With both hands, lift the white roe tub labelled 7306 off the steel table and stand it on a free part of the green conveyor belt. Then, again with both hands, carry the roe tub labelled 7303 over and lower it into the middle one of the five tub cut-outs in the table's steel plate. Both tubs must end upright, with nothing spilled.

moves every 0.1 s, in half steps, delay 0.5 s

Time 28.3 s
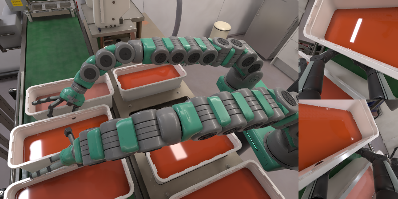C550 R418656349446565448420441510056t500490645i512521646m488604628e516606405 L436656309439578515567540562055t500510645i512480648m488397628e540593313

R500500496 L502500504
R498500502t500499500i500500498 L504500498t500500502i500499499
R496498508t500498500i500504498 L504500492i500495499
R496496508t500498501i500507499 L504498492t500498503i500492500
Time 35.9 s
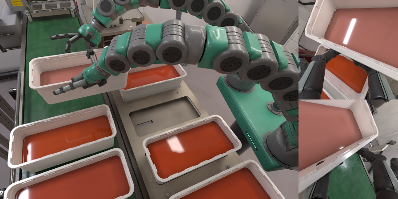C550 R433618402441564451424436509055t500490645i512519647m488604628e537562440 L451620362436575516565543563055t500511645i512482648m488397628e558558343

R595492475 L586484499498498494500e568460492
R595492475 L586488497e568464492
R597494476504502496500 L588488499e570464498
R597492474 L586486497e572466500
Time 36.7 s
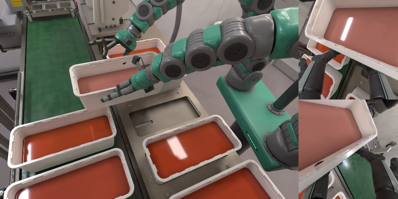C550 R472619396441564450423436508056t500489645i512519647m488604628e568545445 L490620356436576514565542563055t500511644i512481647m488397628e590539335

R593498477 L584492497
R585496479502502496500 L576490498
R577504482 L566496500498500494500
R565512482 L554506501
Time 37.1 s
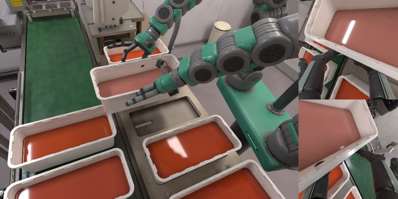C550 R491619393441564450423436509056t500489645i512519647m488604628e583541448 L510620354436576514565543563056t500511644i512481647m488397628e607534333

R555528483 L546520501
R541544486 L534538504
R533554488 L522548505
R521560489 L512554507
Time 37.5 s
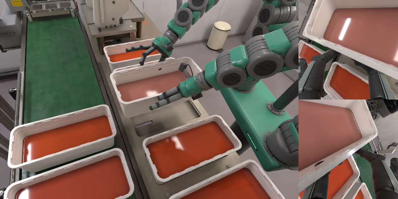C550 R509620391442564449423437509056t500489645i512519647m488604628e595539450 L527621351438577513566542563056t500511644i512481647m488397628e622531331

R513558489 L504552508
R509554489 L498546508
R507548490 L498542508
R505536490 L496532508
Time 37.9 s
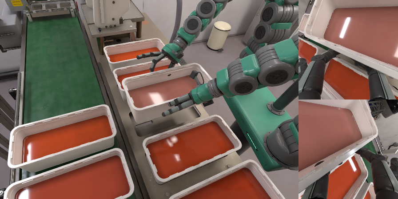C550 R517629390442564449422437509056t500489645i512519647m488604628e597545455 L536630350438577513566542562056t500511644i512481647m488397628e625534331

R505526490 L496520508
R508516492 L496508508
R506510492 L494500508
R506502492502504498500 L494494508
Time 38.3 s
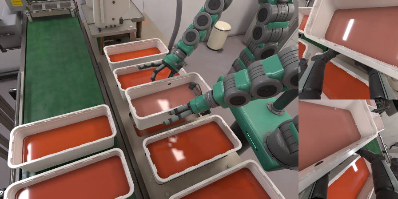C550 R518642389443564449422438509056t500489645i512519647m488604628e590555460 L537643350438578513566542562056t500511644i512481648m488397628e619540332

hold
hold
hold
R505496490502502496500 L494488508
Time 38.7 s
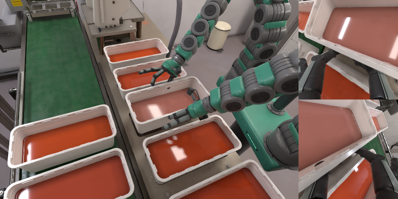C550 R518647389443565449422438508056t500489645i512519647m488604628e587560462 L537648350439578513566541563056t500512644i512481648m488397628e616542332

R503498490 L492488508500500498500
R503500490504504496500 L492490506500500496500
R505504490504504496500 L492494506
R506510492502504496500 L494502508
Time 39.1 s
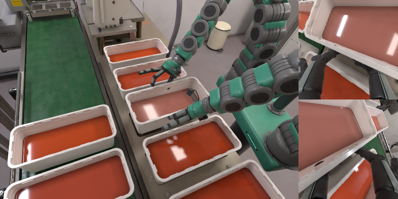C550 R519647389443565449422438509056t500488645i512519647m488604628e587560462 L537648350439578513566541563056t500512644i512481648m488397628e616542332

R506516492 L494510508
R503522490 L494516508
R503524490 L494518508
R505522490 L494518508
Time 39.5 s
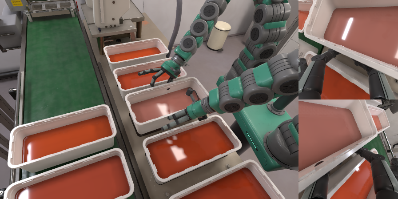C550 R518648389444566450421440509056t500489645i512519647m488604628e587559461 L537648349440579514567540563056t500512644i512481648m488397628e615542331

R507520490e492514492 L496516508
R507514490 L498508508
R507508490t500501500i500500499 L496502508t500499502i500500499
Ri500499498 Lt500497503i500501498
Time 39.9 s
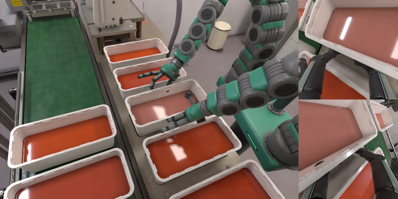C550 R518653389444566450420440509056t500489645i512519647m488604628e583564463 L537653349440579514567540563056t500512644i512481648m488397628e612545331

Ri500498497 L496500506t500497503i500502497
Ri500497497 Lt500496502
Rt500498501i500496499 Lt500498500i500506498
R504502492t500497501i500495501 Lt500500498i500507500
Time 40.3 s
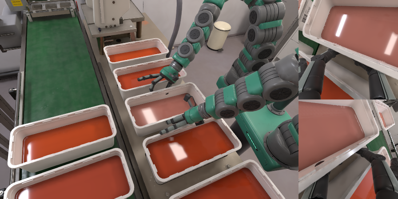C550 R518656389445566449420440509055t500490645i512521647m488604628e582568465 L537656350440579514567540562056t500511644i512480647m488397628e610547332

R502502496 L498498502
R502502502 L500498498
R498502506t500500499i500501500 L502498494
R496502508t500502498i500504500 L504498492t500504500i500497501
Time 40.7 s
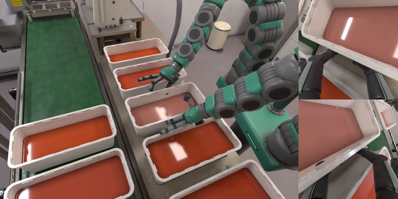C550 R518656389445567450420441509055t500490645i512520645m488604628e582567464 L537657350440579514567540562054t500508648i512479645m488397628e610547332

R498500506t500502499i500503500 L504498494500500498500
Rt500501500 Lt500502500i500496501
Rt500499501
Lt500499500
